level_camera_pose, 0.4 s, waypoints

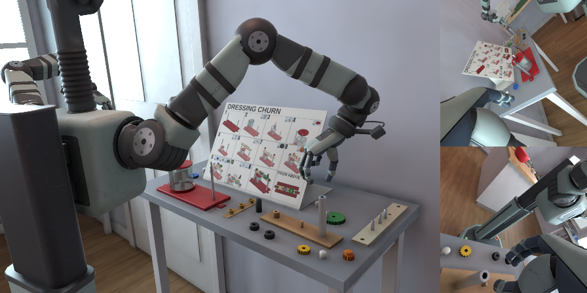R 210 312 766, -3 100 1, -100 -3 -8, 31, tips 12 18 104, 20 61 105, 5 62 105, -8 34 56. L -474 239 1332, 1 100 -1, -93 1 36, 81, tips 12 11 103, 20 -90 104, 5 -89 105, -8 -34 55. Base. Camera 469, -2 27 96, 100 7 0
R552578441497600501400497492031t500500500i500500500m500500500r500500500 L382560583501600499407501536081t500500500i500500500m500500500r500500500 B500500500

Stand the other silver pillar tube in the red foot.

R555583440497600501400497492031r500500499 Li500499500
